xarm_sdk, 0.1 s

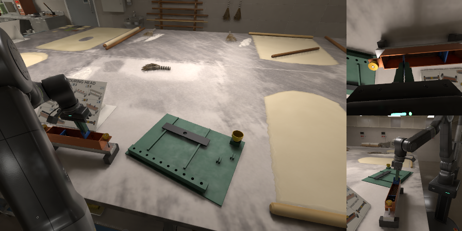R 558 -217 172, 6 -10 -99, 86 52 0, 3. Base. Camera -110 -65 677, 53 -59 -61, -74 -67 0
arm.set_servo_cartesian([557.8, -216.6, 171.8, 179.9, 6.7, 121.2])
arm.set_gripper_position(23)
base.move(0.0, 0.0, 0.0)

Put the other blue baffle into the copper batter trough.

arm.set_servo_cartesian([558.0, -218.0, 167.4, 180.1, 4.9, 121.2])
arm.set_gripper_position(0)
base.move(0.1, -0.1, 0.0)
